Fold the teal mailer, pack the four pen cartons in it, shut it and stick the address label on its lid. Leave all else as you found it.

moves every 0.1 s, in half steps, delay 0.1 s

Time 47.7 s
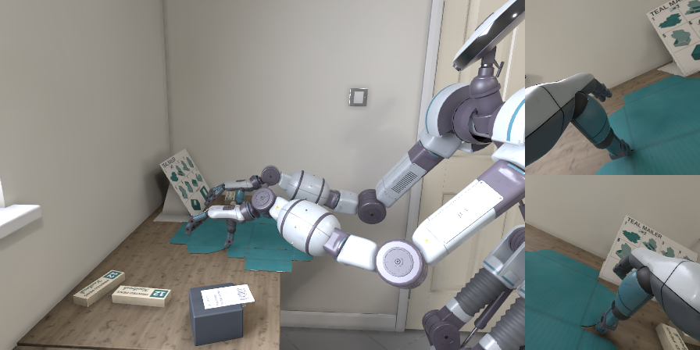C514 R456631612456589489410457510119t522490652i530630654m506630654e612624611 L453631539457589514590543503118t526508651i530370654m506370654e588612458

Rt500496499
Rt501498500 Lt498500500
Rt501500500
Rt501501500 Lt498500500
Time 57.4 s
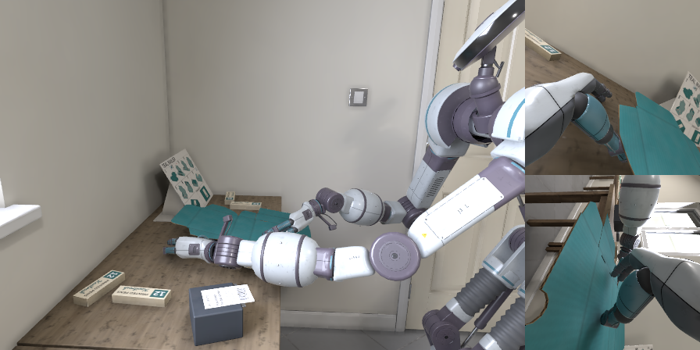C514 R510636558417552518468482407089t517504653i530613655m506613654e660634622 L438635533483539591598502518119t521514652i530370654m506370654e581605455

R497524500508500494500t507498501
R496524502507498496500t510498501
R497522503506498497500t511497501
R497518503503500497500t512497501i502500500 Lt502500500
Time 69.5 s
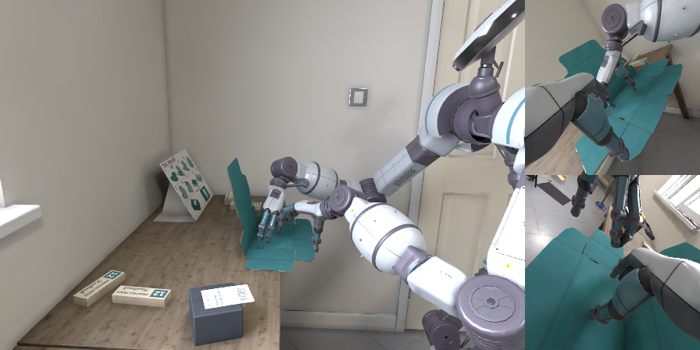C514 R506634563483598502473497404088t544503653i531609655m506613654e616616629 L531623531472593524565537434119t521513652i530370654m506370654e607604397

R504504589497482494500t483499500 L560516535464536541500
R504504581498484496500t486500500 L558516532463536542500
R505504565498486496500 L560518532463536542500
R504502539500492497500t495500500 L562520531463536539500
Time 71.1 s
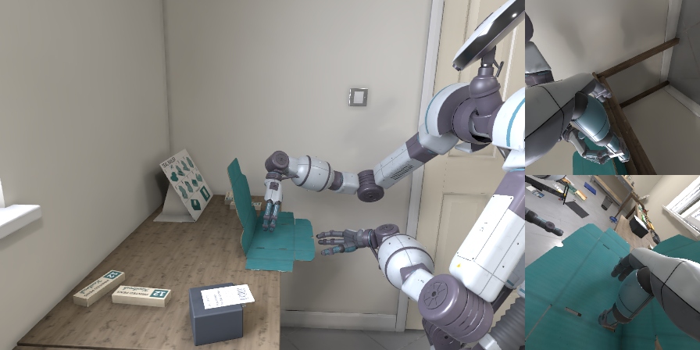C514 R507634585487599497489496401090t522502653i530613655m506613654e617609638 L557651570403522503494490401119t521513652i530370654m506370654e608623430

hold
hold
hold
R500516503
R499532504500502500500 L496500502
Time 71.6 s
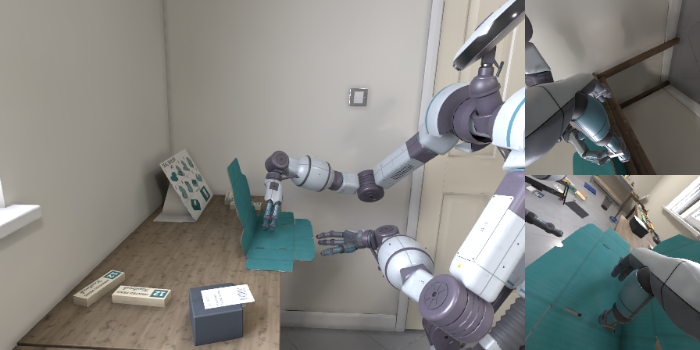C514 R507634585487599497489496401090t522502653i530613655m506613654e617609638 L557651570403523504494490401119t521513652i530370654m506370654e608623429

R499540504 L479498502
R499538501 L461494504
R499538501 L446492504499500499500e466478504
L444488507498502496500
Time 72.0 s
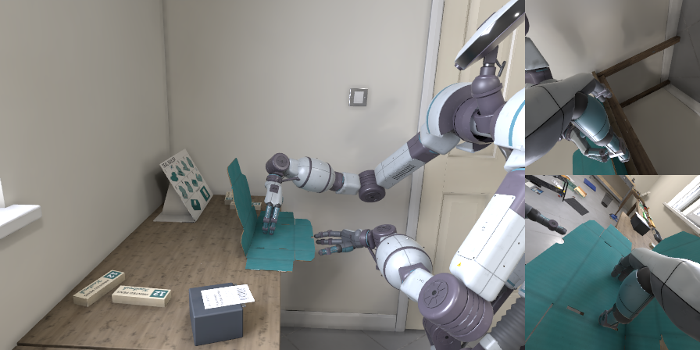C514 R507637585486599500488498401091t520502653i530613655m506613654e617610638 L554650570403523503494491401119t521513652i530370654m506370654e607622430

L459478505498504496500
Rt502501501 L479464502500504494500
R497536503i499500500 L493454499500506492500
L494450500501508487500
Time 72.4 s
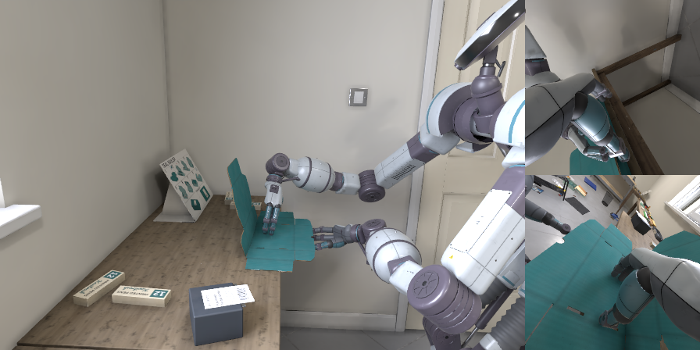C514 R507637585487599500488498401091t520502653i530614655m506613654e617610638 L547646570403525505492490401119t521513652i530370654m506370654e600617430

L490450502504508487500e460456481
Ri500499500 L484450502507508487500e463456481
Rt503501500 L477452501507506487500t498501500m498500500
L470456502510504487500t497501499m497500500
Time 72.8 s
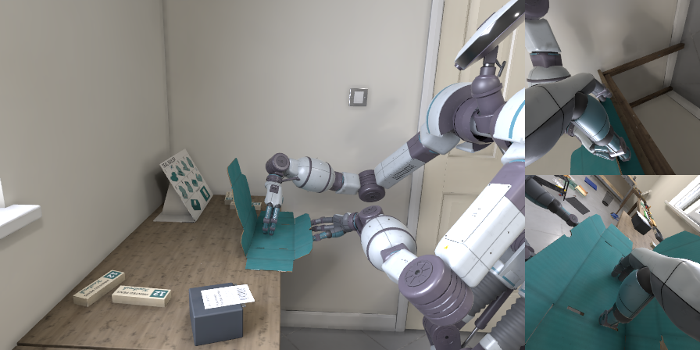C514 R507637585487599500488499401090t520503653i530614655m506613654e617609638 L546636570406532511486493401119t524513652i530370654m508370655e592609426

L463462504510500487500t496501499
L456468506510496487500m496501500
Rt503501501 L451474506508494488500t499500500
L446482507508492488500t501500501m496501500
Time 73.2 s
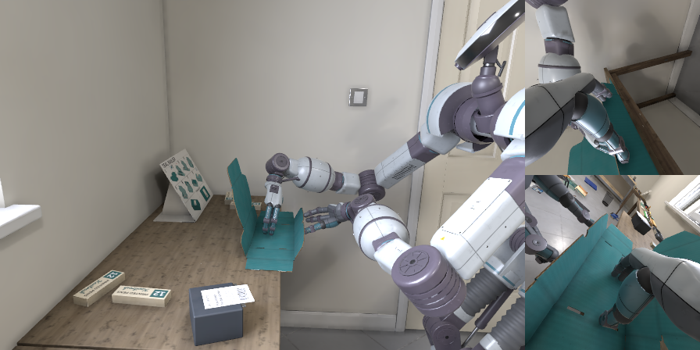C514 R507637585487599500488498401091t520502653i530614654m506613654e617610638 L540628571409540514485499401119t520514651i530370654m508369654e587603425

L444492507505490489500m496501500e481486515
Rt504501501 L442502506502490489500e479486519
L442510506501490490500m499502500e481486518
L444518505500492489500m501501500e484488517
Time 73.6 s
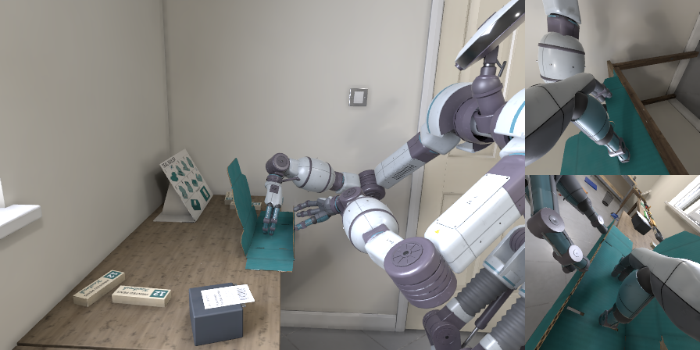C514 R507637585486599500488499401091t521502653i530613654m506613654e617610638 L531625572412546511489504401119t522514652i530370654m503369654e583599427

L448524506498496490500m503500500e486488515
L452528504498498490500e489488509
L468524502501500493500t500499500e494492503
Ri500498500
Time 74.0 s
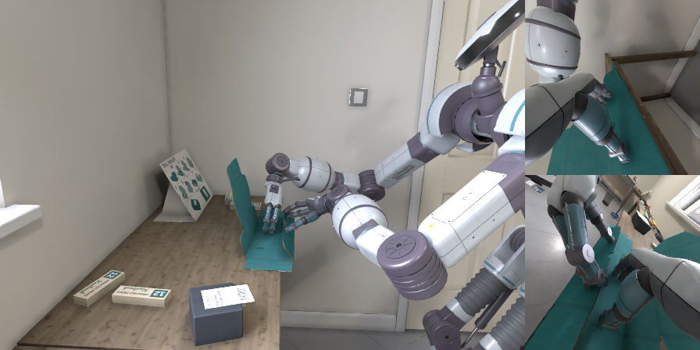C514 R507637585486599500488499401091t521502653i530614654m506613654e617610638 L523628572415552507494504400119t522514652i530370654m505370654e580597431

Rt504502500 L490512499
Ri500498501
hold
Rt505502501 Lt500498501
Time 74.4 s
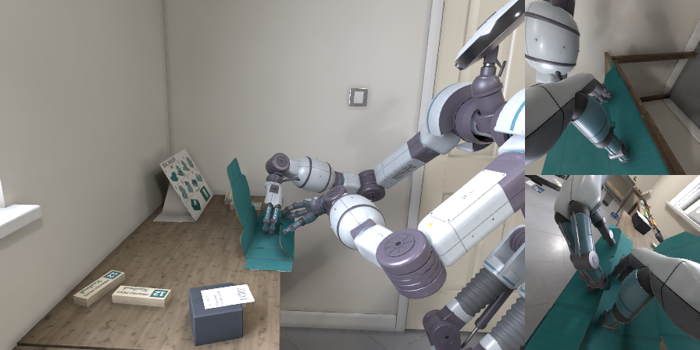C514 R507637585486599500488499401091t521502653i530614654m506613654e617610638 L522628572415553508494505400119t522514651i530370654m506370654e580596430

L492510500
hold
hold
hold
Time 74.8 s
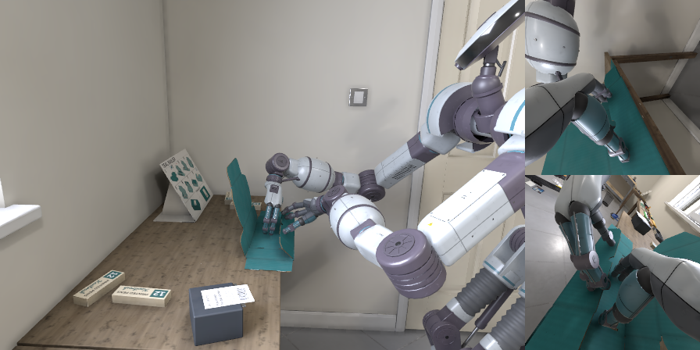C514 R507637585486599500488498401090t521502653i530613655m506613654e617610638 L522628572415553508494505400119t522514652i530370654m506370654e580596430

Ri500498500
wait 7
Rt505503500 Lt499499500
hold
hold
Rt506503501
hold
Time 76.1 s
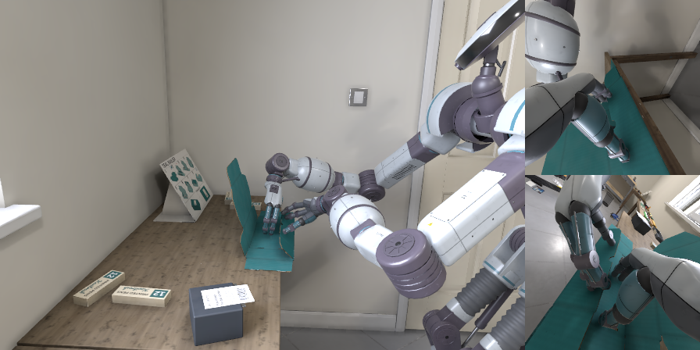C514 R507637586486599500488498401091t521502653i530614655m506613654e617610638 L522628572415553508494505400119t521514651i530370654m506370654e580596430

Ri500497500 Lt500498500
hold
Lt500497500
hold
Lt500495501
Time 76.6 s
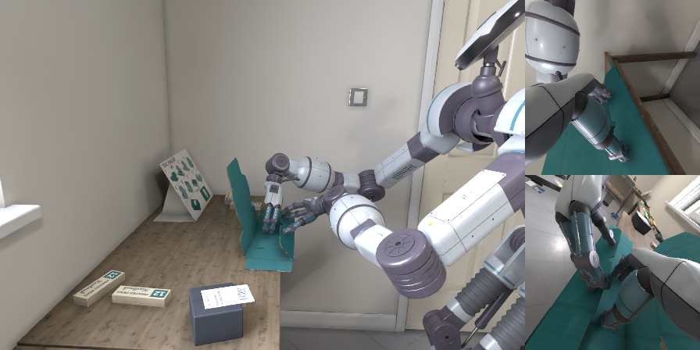C514 R507637585486599500488499401091t521502653i530613654m506613654e617609638 L521628572415553508494505400119t521514651i530370654m506370654e580596430

Ri501497500
Lt500495501
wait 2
Rt505504502
Ri500496501 Lt501496501
hold
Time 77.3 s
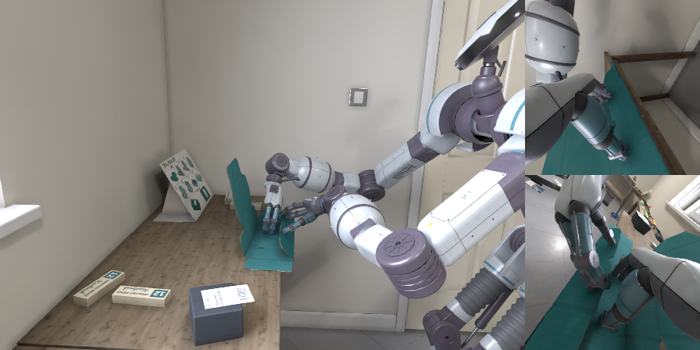C514 R507637585486599501488499401091t521502653i530613654m506613654e617609638 L521628572415553507494504400119t521512651i530370654m506370654e580596430

hold
hold
Rt505504500
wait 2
Lt502496501
Ri500496501
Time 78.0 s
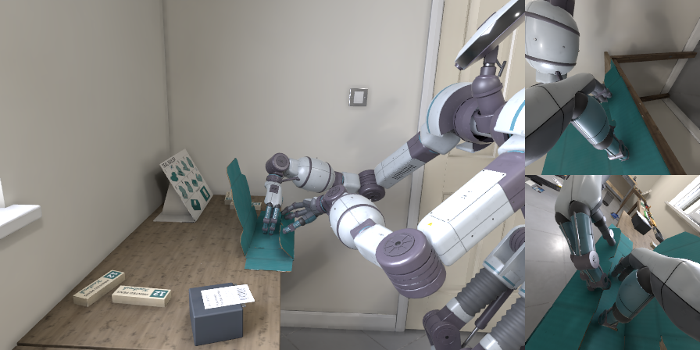C514 R507637586486599500488499401090t521503653i530613655m506613654e617609638 L521628572415553507494504400119t521512651i530370654m506370654e580596431

hold
Rt505504500
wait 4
Rt505505501i500496500
hold
hold
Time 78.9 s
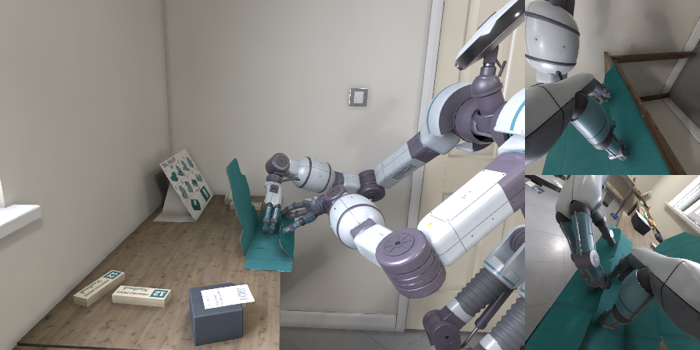C514 R507637586486599500488498401091t521502653i530613655m506613654e617610638 L521628572415553507494504400119t522512651i530370654m506370654e580596430

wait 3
Lt502496501
Rt506506502
Ri500495500
hold
Lt502498500
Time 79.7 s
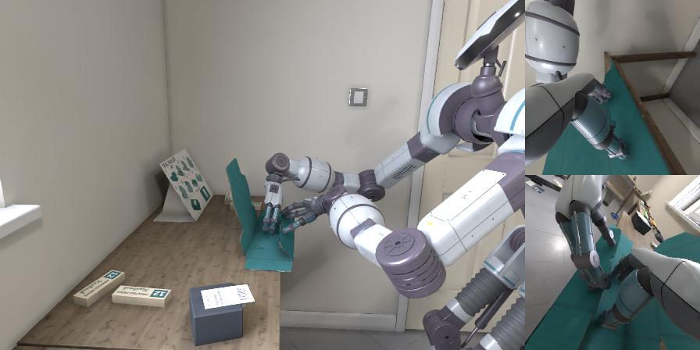C514 R507637585486599500488499401091t521502654i530613654m506613654e617609638 L521628572415553507494504400119t522510652i530370654m506370654e580596430

hold
hold
L511504502500502503500t502497501
L531496499500504508500
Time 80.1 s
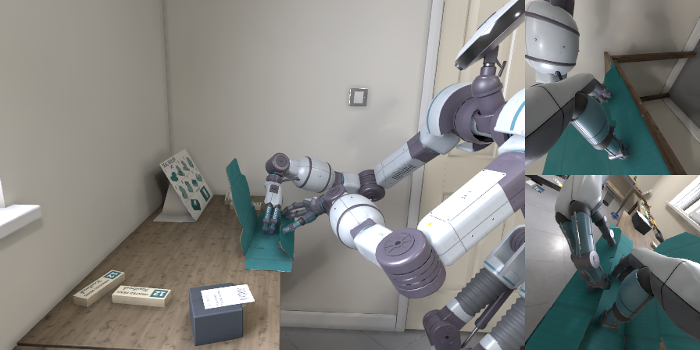C514 R507637585486599501488499401091t521502654i530613654m506613654e617609638 L521628572415553507494504400119t522511652i530370654m506370654e580596430

Ri500495501 L547492497500506511500t502497501
Rt505506500 L551496496500506511500
L555506497499508510500
L556520495498510511500e523520481
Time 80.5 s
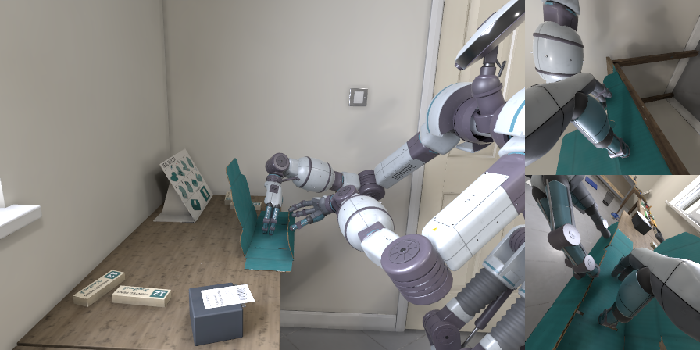C514 R507637586486599500488499401090t522503653i530613655m506613654e617609638 L531625572412546510490504401117t524508652i530370654m505370654e584600427

Ri500495501 L554534496493508513500t499502500m502499500
L549542494492506512500t499503500
L544540489497498503500t498503499m504498501
L533530479503490494500t498500500
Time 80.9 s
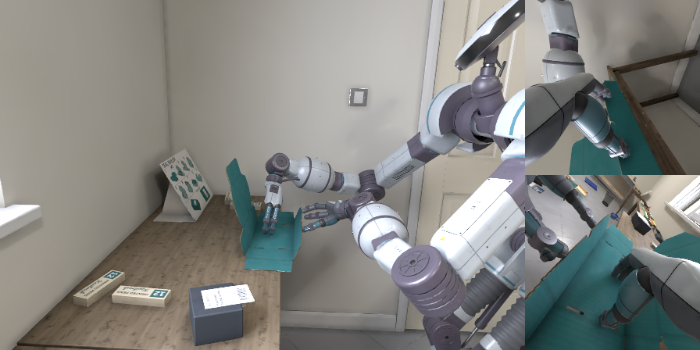C514 R507637586486599500488498401090t521503653i530613655m506613654e617610638 L542627571409539514485501401119t524510652i530370654m503371654e589604425

L526510467515482484500t499501500m504500501
Rt505506501 L519490457525476477500t499503500m501501500e556538473
L518480451530472471500m499501500e560538471
L516478451532470472500e562536476
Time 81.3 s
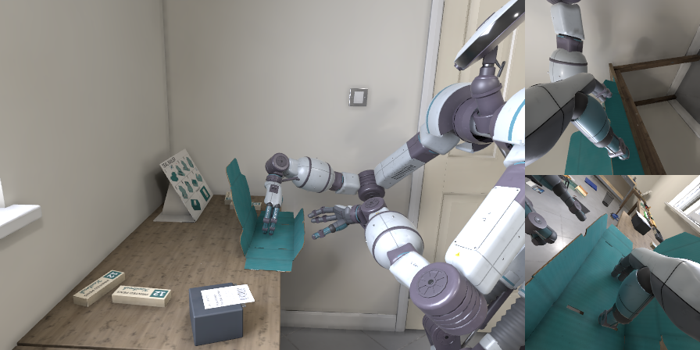C514 R507637586486599500488498401090t522503653i530614655m506613654e617610638 L548629564412546509496513401119t522512652i530370654m507369655e599612420

Ri500495500 L517478453532470472500e567538478
L517478453532472472500e566536480
Rt505506502 L514478453532472472500e563534483
L511480456529474475500e558530486
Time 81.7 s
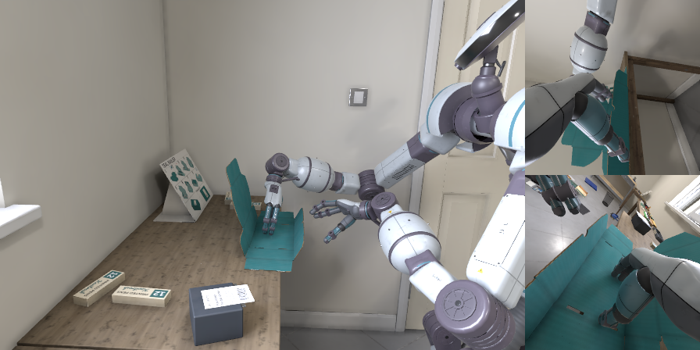C514 R507637586486599500488498401090t522503653i530613655m506613654e617609638 L553624554421561505520533408119t521514652i530370654m506369655e611619415

L509484464523478481500e546522489
L506490476517484485500
L501498487510490493500
hold
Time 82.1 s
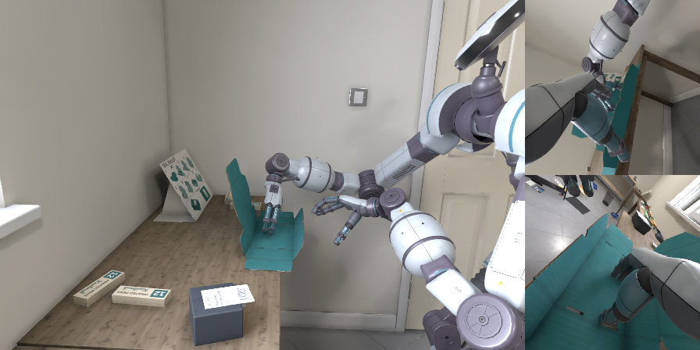C514 R507637585486599501488499401090t521503654i530613655m506613654e617610638 L556621546430571506539544419119t521514652i530370654m506369655e620623412

Rt505506500
hold
hold
hold
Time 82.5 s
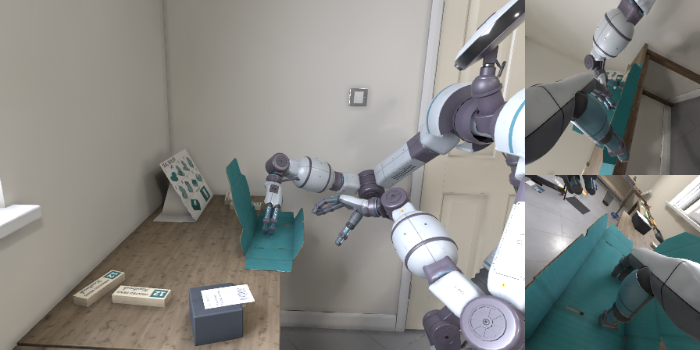C514 R507637586486599500488499401090t521503653i530613655m506613654e617610638 L556620545431572506540545420119t521514652i530370654m506369655e622624412

hold
L493506504
L492506506
hold
Rt504507501 L494504503
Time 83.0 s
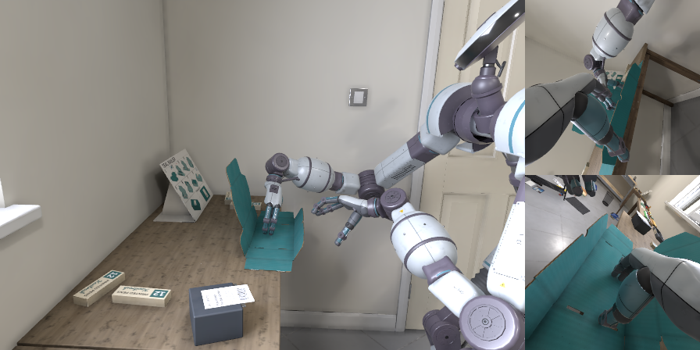C514 R507637586486599500488499401090t521503653i530613654m506613654e617610638 L556621546431572506540545420119t521514652i530370654m506369655e622624413

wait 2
Lt500501500i500499500
Lt500508497i500491496m500496497
Lt500518491i500482490m500490493
Ri500494501 Lt503525484i500475483m500480486
Lt504524482i500476481m500472480
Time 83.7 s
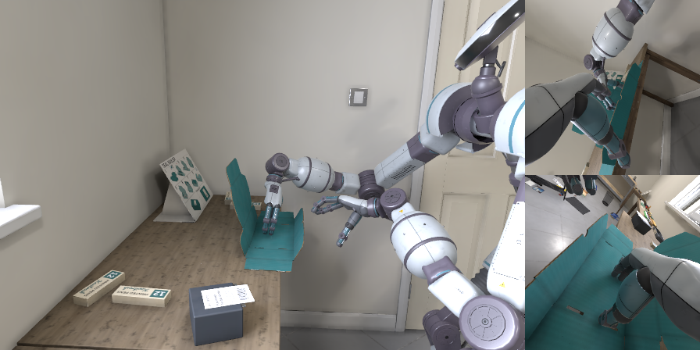C514 R507637586486599500488499401090t521503653i530613654m506613654e617610638 L556621545431572506540545420119t521526647i530361650m506363650e622624413

Lt500514487i500485485m500481484
Lt500507493i500492491m500489490
Lt496502496i500497495
Lt498501498
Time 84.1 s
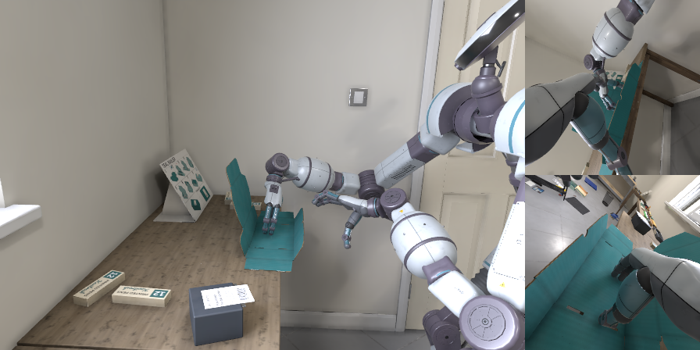C514 R507637586486599500488498401090t521503653i530613655m506613654e617610638 L556621545431572506540545420119t523544631i530341632m506340632e622624413

L492504500501498496500t499496502i500506505m500504504
L484506493508492491500t500493506i500509509m500508507
L476506488517486485500t500490510i500511511m500511510
L468508481525480479500t500489510i500510509m500511510
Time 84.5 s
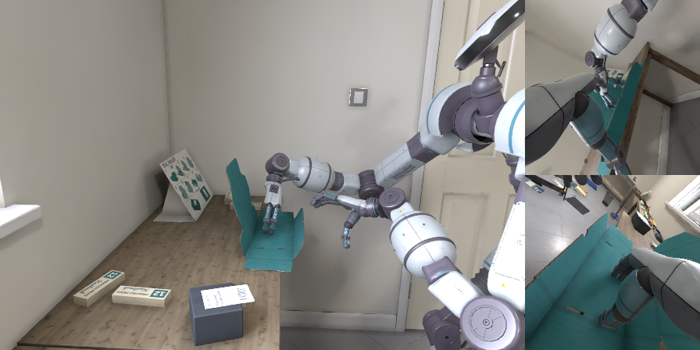C514 R507637586486599500488498401090t521503653i530613655m506613654e617610638 L555621544433574506545547424119t521540634i530347637m506345637e622625413

L462508476529476475500i500505504m500505504
Ri501494500 L461512471532474472500t500498501i500504502m500505503e530516506
L458512472530472474500e527516509
L458512472530472474500t500500499i500501501
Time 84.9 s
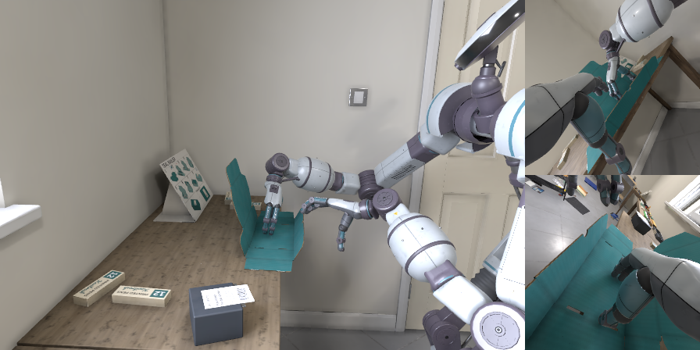C514 R507637586486599500488499401090t521502653i530613655m506613654e617610638 L548623539447584513567551446119t521532641i530355643m506354644e629629414

L461512474530472474500
L462512473530474474500t500499501
Rt504508501 L461512471532474472500
Ri500494500 L459512470530472474500
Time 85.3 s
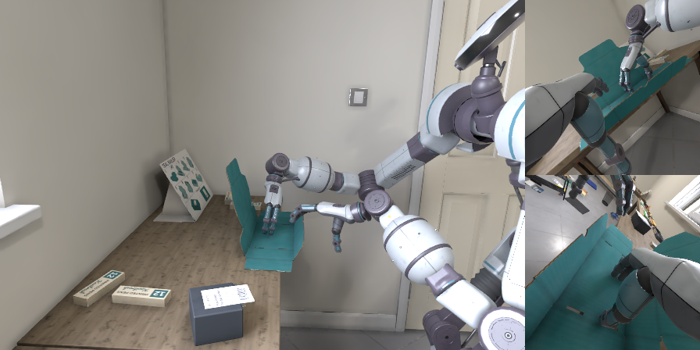C514 R507637586486599500488499401090t521502653i530613654m506613654e617610638 L541625533460589524584546471119t521531642i530355644m506355645e635632417

L461512471530472474500t500499500
L461514474530472474500t500499500m500499500e516514521
Ri500495501 L461514471530474474500t500498501i500503501m500501501e515512519
L461514471530474474500i500500499m500500501e513514524
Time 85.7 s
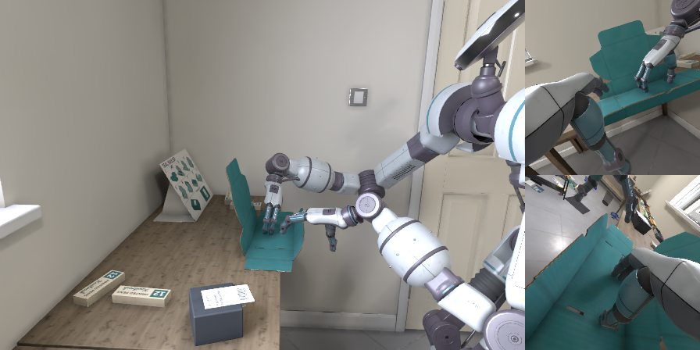C514 R507637586486599501488499401090t521503653i530613654m506613654e617610638 L536627528470589535594534494119t521530642i530355644m506354645e638634421

L461514471530474474500i500499499e515514528
Ri500495501 L461516471530472474500e514514529
L459516470530472474500i500499500
L457520473529472472500
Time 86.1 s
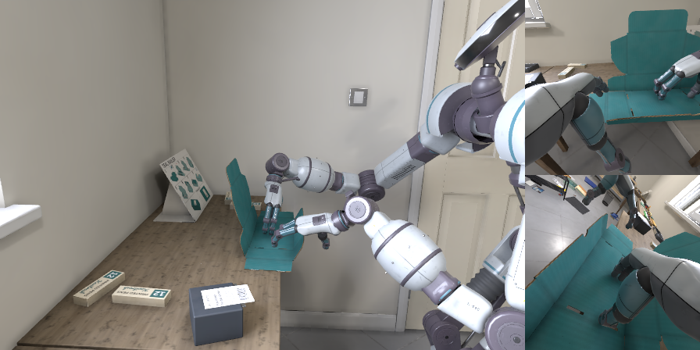C514 R507637586486599500488499401090t521503653i530613655m506613654e617610638 L529629523478584550597515517119t521529643i530355643m506355646e641637425

L450520480523474478500
L439524495512480490500m500500499
L429522505503488497500
L427514511
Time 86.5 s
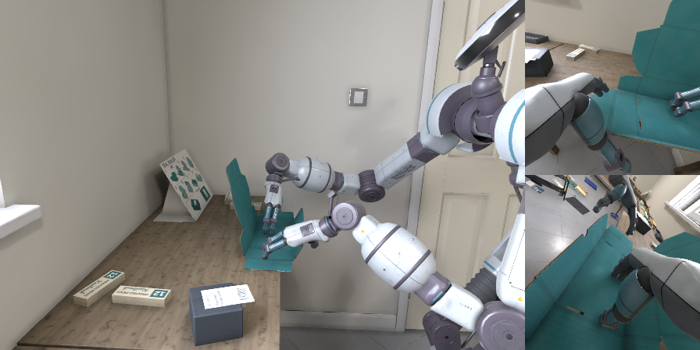C514 R507637586486599500488498401090t521503653i530613655m506613654e617610638 L519632520480578559594500533119t521529643i530355644m506355645e640639433

Rt505507501 L427506511e448486520
L428506509499498501500e448484517
Ri500496500 L431504512499500501500e450484516
L440504517500506500500e452482510
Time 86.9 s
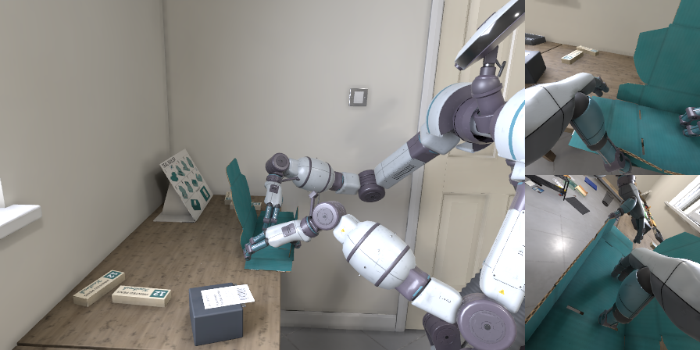C514 R507637586486599500488498401090t521503653i530613655m506613654e617610638 L505633521479579558594500535119t521529643i530355644m506355645e631637438

L454504520500514500500t500500499
L471504522500522500500
L485506524500526500500
Ri500496501 L489504526500528500500
